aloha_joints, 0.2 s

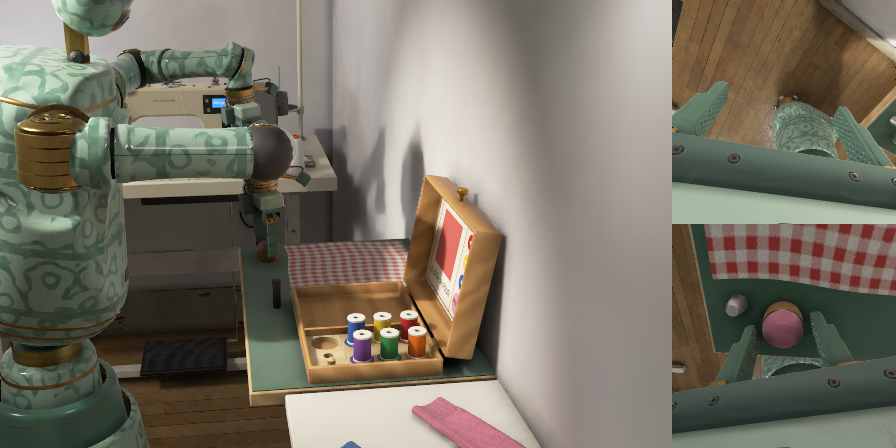R joints 99 -2 -101 91 -124 94 -130, 424 87 30, 5 1 -100, 28 -96 0, 54. L joints 101 85 -81 126 127 -115 95, 407 391 145, 9 3 -99, 29 -96 -1, 110. Torso joints 239. Base. Camera 327 -1482 619, 14 93 -33, 99 -15 0
[1.761, 1.485, -1.410, 2.198, 2.223, -2.000, 1.666, 1.00, 1.735, -0.042, -1.762, 1.595, -2.171, 1.646, -2.264, 0.49, 0.239, 0.000, 0.000, 0.000]

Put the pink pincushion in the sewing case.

[1.761, 1.485, -1.410, 2.198, 2.223, -2.000, 1.666, 1.00, 1.736, -0.043, -1.762, 1.592, -2.170, 1.647, -2.266, 0.35, 0.239, 0.000, 0.000, 0.000]
